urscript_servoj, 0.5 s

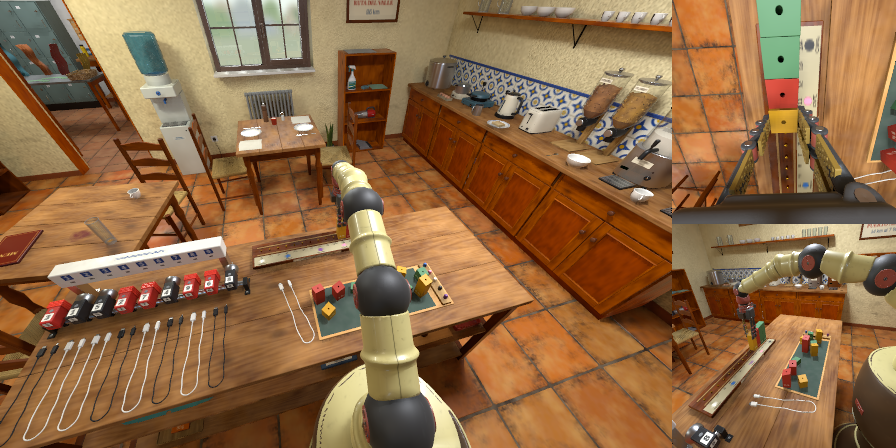R joints 31 55 13 44 0 67 -98, 726 -420 147, 0 -1 -100, -92 39 0, 39. Torso joints 250. Base. Camera 46 135 947, 57 -45 -69, -61 -79 0
servoj([0.5430, 0.9680, 0.2274, 0.7702, -0.0045, 1.1676, -1.7133])
rq_move(179)
set_torso([0.250])
set_base([0.000, 0.000, 0.0000])

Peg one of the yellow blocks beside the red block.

servoj([0.5431, 0.9770, 0.2307, 0.7679, -0.0045, 1.1584, -1.7132])
rq_move(142)
